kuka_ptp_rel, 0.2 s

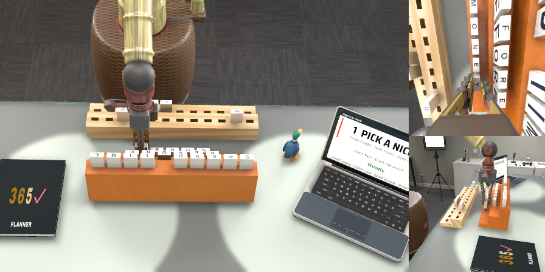R joints 2 12 28 87 0 52 -88, 612 -16 89, 0 0 -100, 100 -6 0, 15. Torso joints 319. Camera 1821 -1 1590, -63 9 -77, 8 100 4

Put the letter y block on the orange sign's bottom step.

PTP_REL {A1 -0.05, A2 0.44, A3 0.44, A4 0.07, A5 0.00, A6 -0.93, A7 0.05}
GRIP(8.1)
